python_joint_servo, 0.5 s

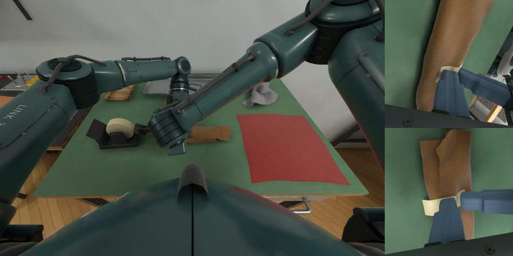R joints 109 -1 -115 116 66 -75 26, 387 45 851, 55 0 -84, 83 13 54, 0. L joints 89 7 -106 56 131 -107 -34, 421 45 850, -71 0 -71, -70 -11 70, 0. Torso joints 304. Base. Head 0 50. Camera 106 0 1228, 64 0 -77, 0 -100 0
right.servo_j([1.908, -0.019, -2.004, 2.018, 1.160, -1.309, 0.447])
right.gripper.move(0.000)
left.servo_j([1.547, 0.126, -1.843, 0.983, 2.287, -1.863, -0.597])
left.gripper.move(0.000)
torso.move(0.304)
base.move(0.000, 0.000, 0.000)
head.move(0.001, 0.872)

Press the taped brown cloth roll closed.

right.servo_j([1.917, -0.019, -1.991, 2.024, 1.175, -1.322, 0.454])
left.servo_j([1.546, 0.126, -1.844, 0.984, 2.285, -1.861, -0.597])
head.move(0.003, 0.872)
